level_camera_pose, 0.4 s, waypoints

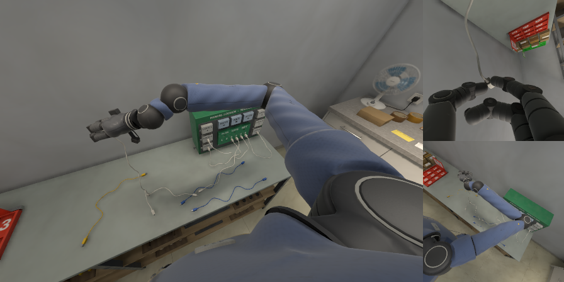R -432 356 392, -93 33 16, -23 -20 -95, 0, tips 0 -22 168, 15 3 171, -15 -25 119. Base. Head -24 47. Camera 925, 0 73 68, 100 0 0
R392589348407533516477480405000t500500500i500500500m500500500 B500500500 E500500

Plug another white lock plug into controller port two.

R419611361415541533455475414001t500513494i500482489
